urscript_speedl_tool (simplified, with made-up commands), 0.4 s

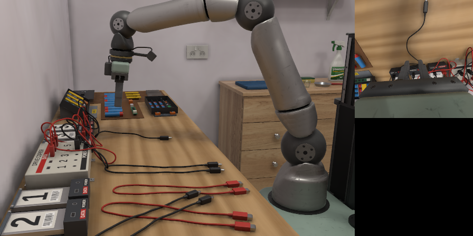R -174 226 1065, -10 99 -1, 13 0 -99, 24. Camera 335, 0 25 97, 100 0 0

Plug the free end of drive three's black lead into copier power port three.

speedl(in_tool([0.090, 0.046, 0.012, 0.00, 0.71, 0.07]), a=5)
rq_move(200)
